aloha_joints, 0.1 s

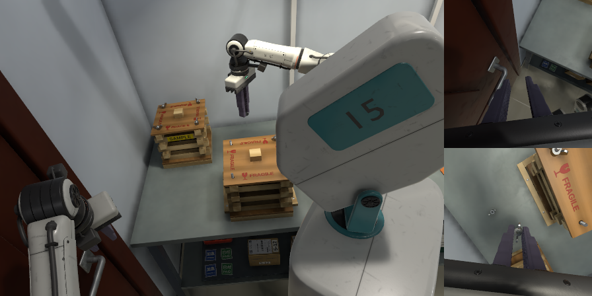R joints 126 40 -118 58 -65 102 15, 545 -379 245, 0 0 -100, 3 100 0, 16. L joints 130 52 -96 88 107 -94 18, 518 277 329, 36 -14 -92, -35 -94 0, 31. Torso joints 273. Base. Camera 53 352 846, 50 -57 -66, -82 -55 -14
[2.262, 0.901, -1.669, 1.529, 1.874, -1.648, 0.320, 0.24, 2.201, 0.702, -2.064, 1.005, -1.143, 1.772, 0.258, 0.12, 0.273, 0.000, 0.000, 0.000]

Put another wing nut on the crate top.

[2.263, 0.901, -1.669, 1.529, 1.874, -1.648, 0.321, 0.24, 2.201, 0.702, -2.060, 1.010, -1.143, 1.772, 0.243, 0.00, 0.273, 0.000, 0.000, 0.000]
